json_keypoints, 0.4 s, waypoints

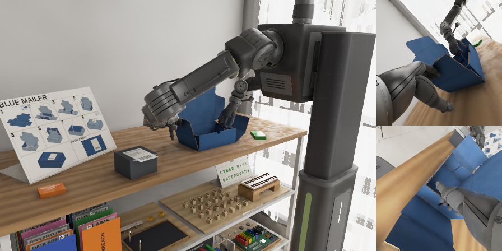R 474 -163 62, -2 -21 -98, 10 97 -22, 0, tips 54 80 67, 19 68 88, 4 71 94, -11 66 89, -26 58 77. L 481 179 96, 23 -48 -85, -36 77 -53, 70, tips 13 2 105, 17 -80 105, 3 -81 105, -11 -82 102, -23 -79 90. Base. Camera -535 965 487, 74 -62 -27, -64 -77 2
{"right": {"points": [476.1, -137.1, 178.8, 472.9, -172.6, 63.8, 475.0, -153.2, 59.5], "thumb": [53.7, 80.0, 67.1], "index": [19.4, 67.6, 88.2], "middle": [4.2, 70.8, 93.6], "ring": [-11.2, 65.8, 88.9], "little": [-26.3, 58.0, 76.7]}, "left": {"points": [452.6, 236.1, 197.8, 464.4, 213.3, 72.3, 496.9, 144.3, 120.2], "thumb": [12.7, 2.0, 104.8], "index": [17.3, -80.0, 105.5], "middle": [3.4, -81.1, 105.4], "ring": [-10.6, -81.5, 101.8], "little": [-23.0, -79.5, 90.0]}, "base": [0.0, 0.0, 0.000]}

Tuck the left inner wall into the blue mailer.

{"right": {"points": [477.8, -137.6, 167.9, 473.2, -176.4, 54.0, 475.2, -157.1, 49.1], "thumb": [53.7, 79.9, 67.2], "index": [20.5, 69.1, 90.2], "middle": [4.6, 70.3, 93.5], "ring": [-13.5, 70.0, 91.6], "little": [-26.4, 57.9, 76.7]}, "left": {"points": [456.0, 226.6, 196.0, 467.7, 200.6, 71.0, 498.5, 131.8, 121.0], "thumb": [12.8, 2.3, 104.7], "index": [18.3, -81.0, 105.5], "middle": [3.4, -80.6, 105.4], "ring": [-10.6, -81.3, 101.8], "little": [-23.6, -81.3, 88.8]}, "base": [-0.1, 0.0, 0.000]}
